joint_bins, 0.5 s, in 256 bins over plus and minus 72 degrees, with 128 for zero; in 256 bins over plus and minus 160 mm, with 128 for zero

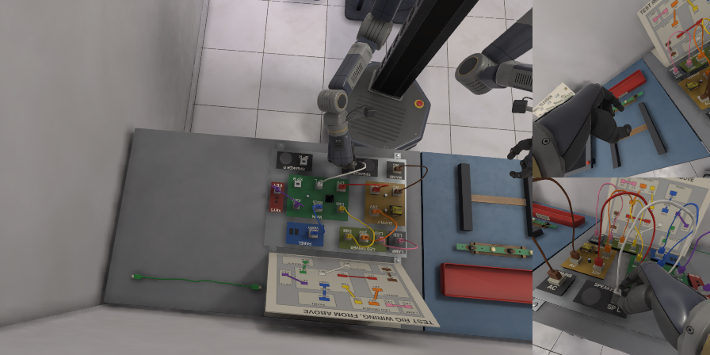R joints 4 20 8 73 38 -65 -23, 560 -139 49, -3 46 -89, 98 20 8, 0, tips 18 38 124, 17 58 126, 7 46 62, -10 43 56, -22 42 51. L joints -29 46 35 109 -34 -105 -8, 509 224 288, 0 -1 -100, -95 -33 0, 17, tips 15 -24 124, 15 -69 125, 6 -44 74, -10 -41 66, -22 -39 60. Torso joints 649. Base. Camera 972 -301 1206, -23 -7 -97, -33 94 1

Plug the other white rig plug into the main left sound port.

128 128 128 127 129 129 127 0 128 128 128 128 128 128 128 128 128 128 128 128 128 128 128 128 128 128 128 128 128 128 45 128 128 128 128 128 128 128 128 128 128 128 128 128 128 128 128 128 128 128
